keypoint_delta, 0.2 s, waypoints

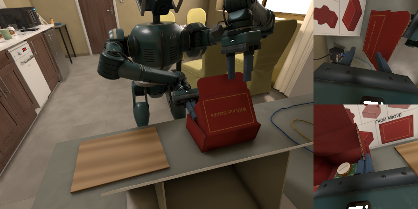R 128 369 455, 22 26 -94, -98 2 -22, 2. L 246 215 454, 9 94 -32, -22 33 92, 60. Base. Camera 1241, -3 56 83, 100 4 0

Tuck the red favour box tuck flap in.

R501500499494504499503503501 L498509509500500504501502504 B500500500
